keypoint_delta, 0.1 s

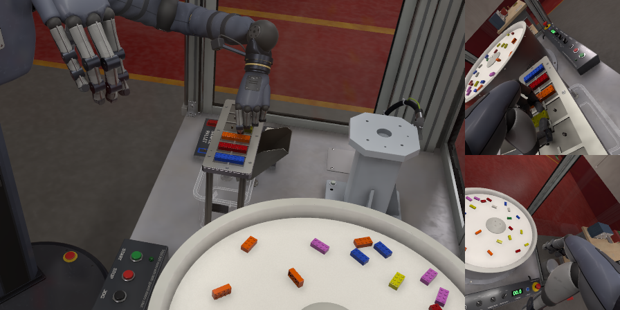R -153 341 587, 0 100 0, 68 0 -73, 96, tips 15 -12 123, 21 106 124, 4 106 125, -13 107 122, -28 104 102. L 67 750 1037, -1 100 -6, 17 6 98, 4, tips 18 -33 107, 18 -59 108, 6 -45 63, -10 -43 56, -22 -42 51. Base. Camera 1721, 4 62 78, 100 -6 0

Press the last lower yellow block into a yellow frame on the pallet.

R500500500 L500498499500500498501501507t501489494i502511493m500500499r500500500l500500499 B500500500
